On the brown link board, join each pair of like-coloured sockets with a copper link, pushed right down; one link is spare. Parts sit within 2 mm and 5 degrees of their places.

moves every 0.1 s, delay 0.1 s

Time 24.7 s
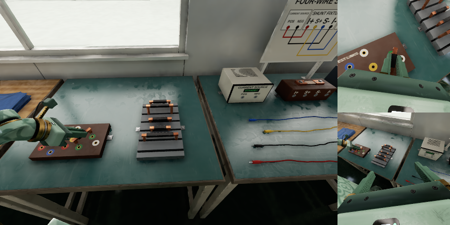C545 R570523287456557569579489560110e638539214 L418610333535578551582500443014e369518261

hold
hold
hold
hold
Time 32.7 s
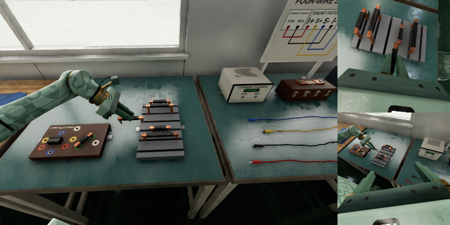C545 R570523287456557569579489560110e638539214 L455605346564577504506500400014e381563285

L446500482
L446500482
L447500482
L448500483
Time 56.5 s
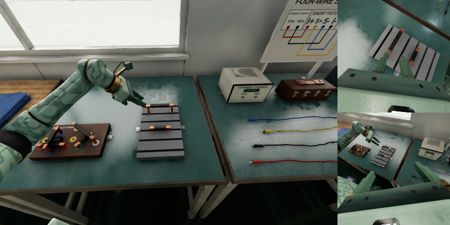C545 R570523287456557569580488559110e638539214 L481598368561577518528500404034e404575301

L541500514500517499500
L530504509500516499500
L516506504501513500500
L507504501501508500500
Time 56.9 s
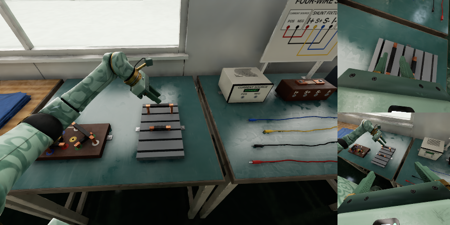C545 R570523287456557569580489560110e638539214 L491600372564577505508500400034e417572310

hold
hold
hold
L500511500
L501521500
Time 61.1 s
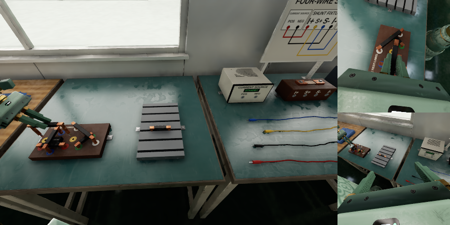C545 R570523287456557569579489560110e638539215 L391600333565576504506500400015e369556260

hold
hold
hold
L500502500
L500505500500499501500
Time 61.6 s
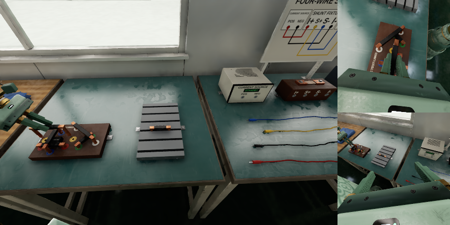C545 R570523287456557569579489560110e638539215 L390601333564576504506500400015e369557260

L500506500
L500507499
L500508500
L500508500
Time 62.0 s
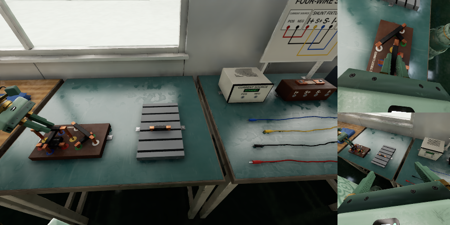C545 R570523287456557569580489560110e638539215 L390604333564577504507500400015e369558260

L499511500
L499510499
L500505499
hold
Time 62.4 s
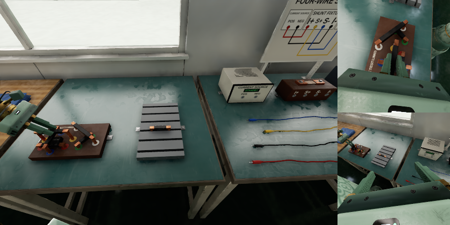C545 R570523287456557569580489560110e638539215 L390608333564577505507500400015e369559260

hold
L500501499499500501510
hold
hold
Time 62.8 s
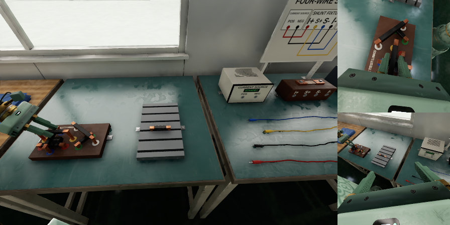C545 R570523287456557569580489560110e638539215 L390609333564577504507500400025e369559260

hold
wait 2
L500489500
L500478500500500500537
L498467499
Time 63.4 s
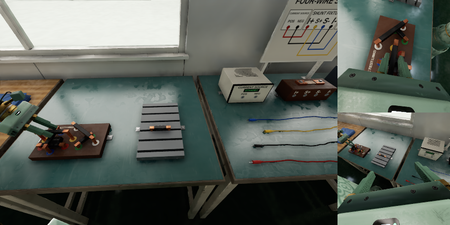C545 R570523287456557569580489560110e638539215 L390606333563577504507500400025e369557260

L495459499500500499540
L491457499500500499518
L487460499500500500514
L488469499
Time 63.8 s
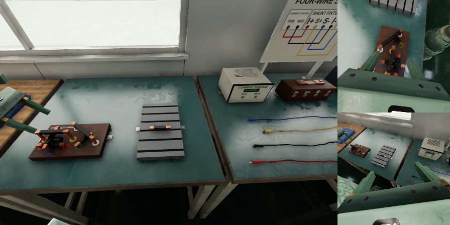C545 R570523287456557569579489560110e638539215 L386587333563577505507500400080e367552260

L491479499
L495488499
hold
hold
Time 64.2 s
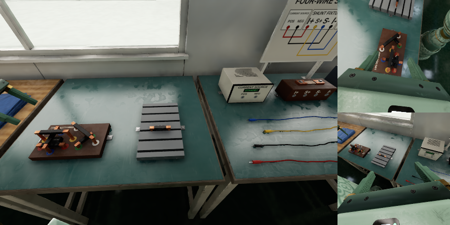C545 R570523287456557569579489560110e638539215 L384581332563577505507500400080e367550261

hold
hold
hold
hold
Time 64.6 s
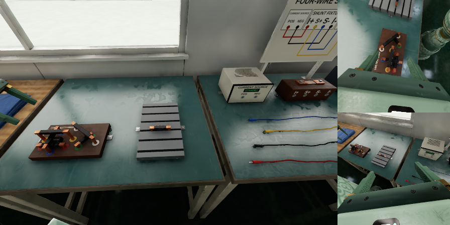C545 R570523287456557569580489560110e638539215 L384581332563577504507500400080e367549261

hold
hold
hold
hold
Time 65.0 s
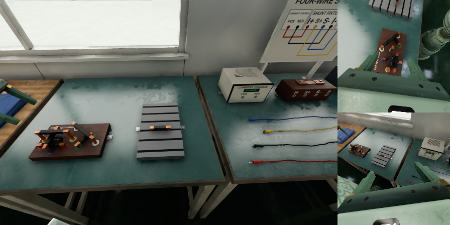C545 R570523287456557569580489560110e638539215 L384581332563577504507500400080e367549261

done
